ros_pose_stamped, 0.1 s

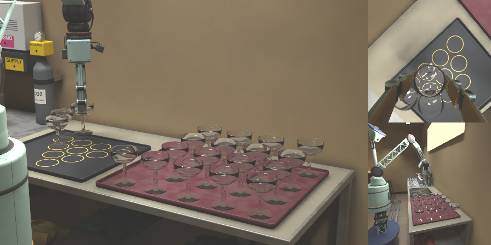R 762 180 934, -2 -2 -100, -84 -55 2, 82. Base. Camera -1003 -1030 1459, 88 40 -27, 42 -91 1
pose: {position: {x: 0.7621, y: 0.1801, z: 0.9337}, orientation: {x: 0.880, y: -0.475, z: -0.003, w: 0.012}}
gripper: {position: 0.0825}
base: {forward: 0.0000, left: 0.0000, turn_left: 0.000}

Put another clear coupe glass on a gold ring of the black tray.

pose: {position: {x: 0.7690, y: 0.1935, z: 0.9221}, orientation: {x: 0.880, y: -0.475, z: 0.000, w: 0.002}}
gripper: {position: 0.0761}
base: {forward: 0.0000, left: -0.0001, turn_left: 0.000}
